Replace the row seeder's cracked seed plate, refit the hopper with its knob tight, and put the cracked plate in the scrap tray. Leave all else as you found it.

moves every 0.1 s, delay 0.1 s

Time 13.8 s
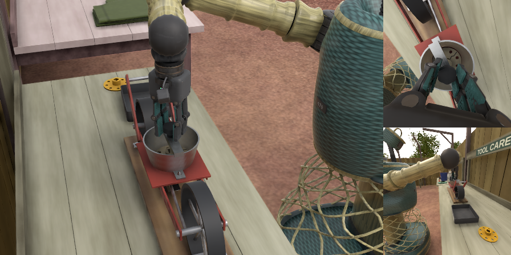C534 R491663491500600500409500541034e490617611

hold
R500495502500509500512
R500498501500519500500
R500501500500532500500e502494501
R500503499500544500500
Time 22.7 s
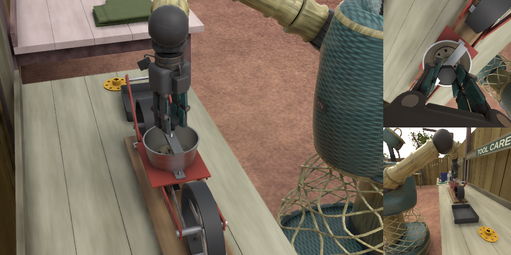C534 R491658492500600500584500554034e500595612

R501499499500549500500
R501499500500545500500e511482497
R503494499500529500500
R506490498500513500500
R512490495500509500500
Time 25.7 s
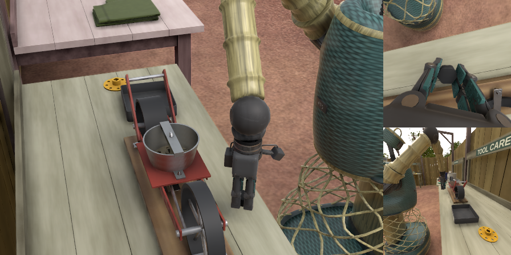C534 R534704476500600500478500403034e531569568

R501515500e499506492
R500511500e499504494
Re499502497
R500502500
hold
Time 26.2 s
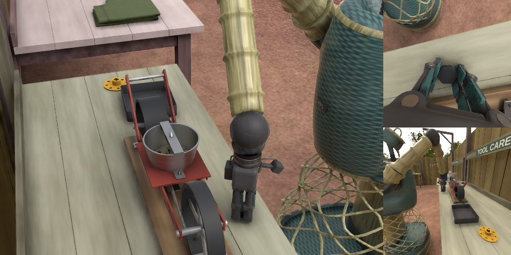C534 R534711476500600500477500403034e530572564

hold
R500501500500501500522
R500500500
hold
hold
hold
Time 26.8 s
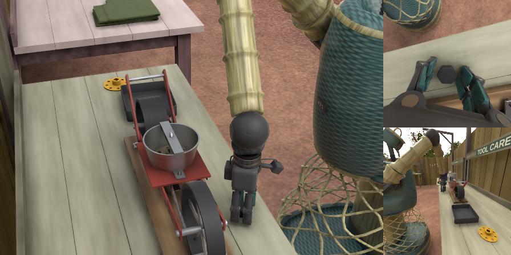C534 R534711476500600500476500403056e530572564

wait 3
R500489500
R499477501499500500500e501491514
R498467502497503498500e497489526
R496461503495507495500e493490534
R494458503494511493500e489491541
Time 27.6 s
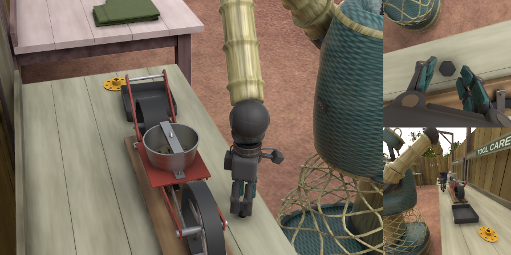C534 R534702476501600498475498403056e530568570

R493457503492513491500
R492457504491514490500
R492458504492514491497e491496543
R492460504492513491500
R490462504491513490500
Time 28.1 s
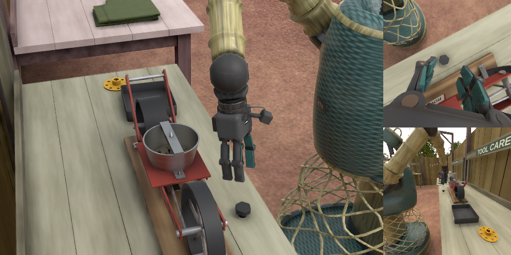C534 R530679478514597482451491413053e525564593

R487464506491514490500
R485466507492514491500e493503539
R483471508492513491500e491507539
R478477510491513491500e490510539
R472486514492513491500e488514538
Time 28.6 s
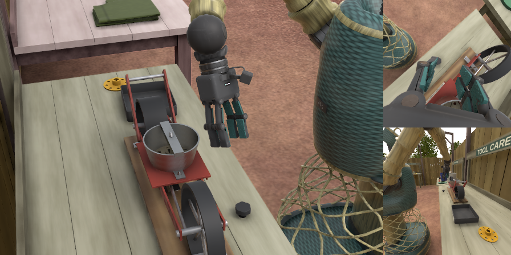C534 R523659481523589461429488431053e521565616

R467494516492514491500e486519538
R463500517491514491500
R462502519491513491497
R462503519492513491500
R464504517492513492500
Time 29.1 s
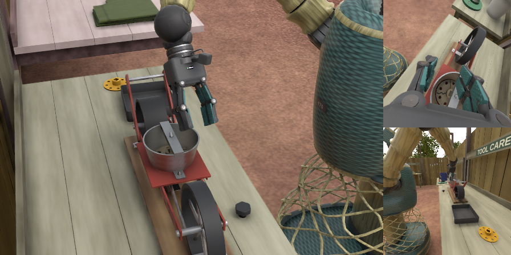C534 R504656491525577441412493453053e514575637

R472506511493511493500e490522525
R480511506494509494500e490521516
R489518496497506497500e490515501
R497524488
R502522486
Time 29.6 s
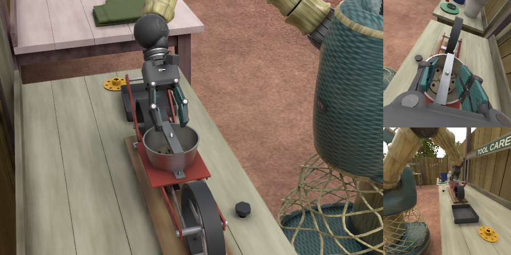C534 R490662496521567429404500471050e509587647

R503517490
R502508495
R501504498
hold
hold
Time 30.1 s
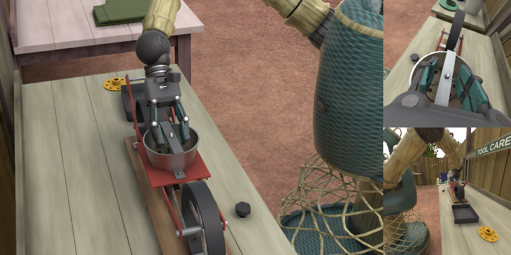C534 R491669491521567429404500472050e506589642

hold
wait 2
R501501500
R501502500500500500460
R501502500500500500460
R501501500500500500460
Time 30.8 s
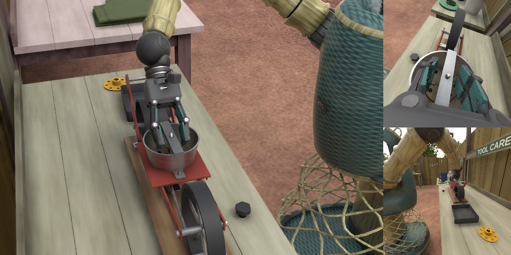C534 R491670491521567429404500472044e506589642

R500500500500500500466
hold
hold
R500498500
R501489500
R501478500
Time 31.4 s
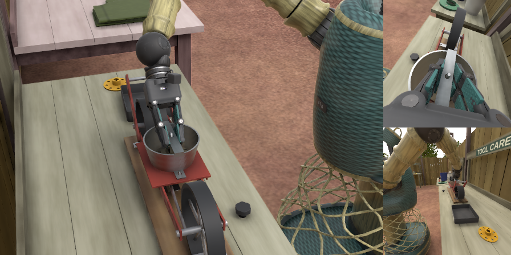C534 R491670491521567429404500472022e506589642

R503465502500502500500e512485507
R506457505500504500500
R514458514500505500500
R524465522500506500500
R532478529500506500500
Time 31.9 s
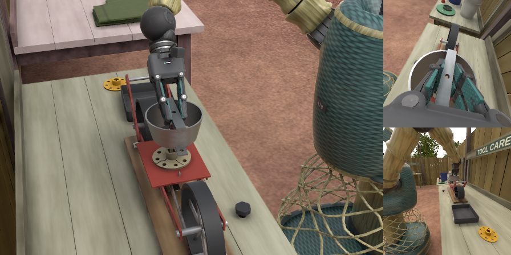C534 R494652494517567428403500477022e514578647

R536490534500506500500e534478533
R536502538500506500500
R532511540500506499500
R524522539501506499500
R516530538501506500500
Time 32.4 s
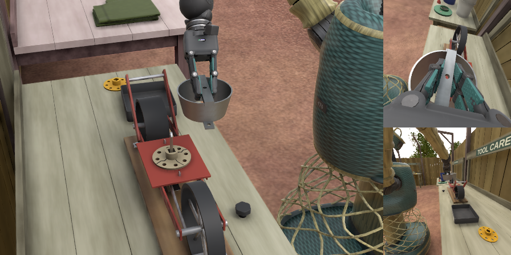C534 R512649513508566425401500489022e534566665

R508537535501506500500
R502540533501506500500
R497543531501505500500
R494543529500505500500
R493543528500506500500
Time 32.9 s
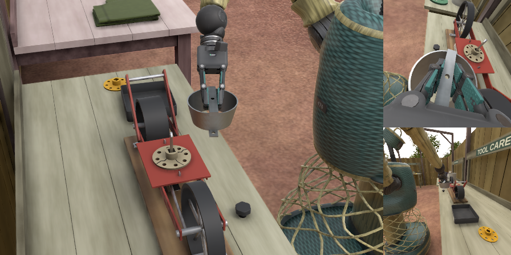C534 R516670532500566425400500500022e539567675

R494544526501505500500
R496543521501504500500
R496540515501503500500
R498532508
R500524503
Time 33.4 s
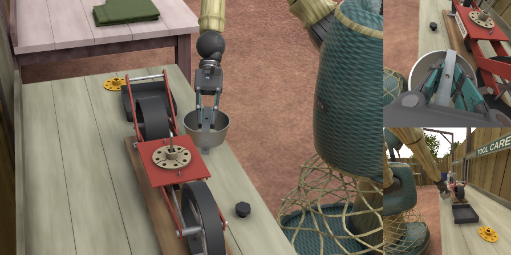C534 R513694545493566425400500509022e532576677

R501516500e489505490
R500511500
R500505500
hold
hold
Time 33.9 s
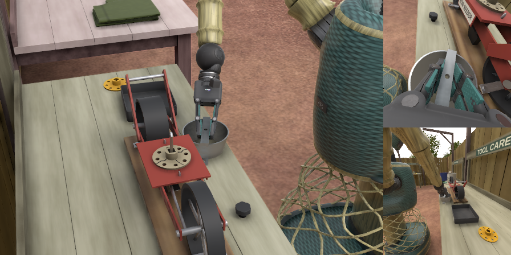C534 R513702546493566425400500509022e526580675

hold
R500502499501501500526
R500500499
hold
R501499500
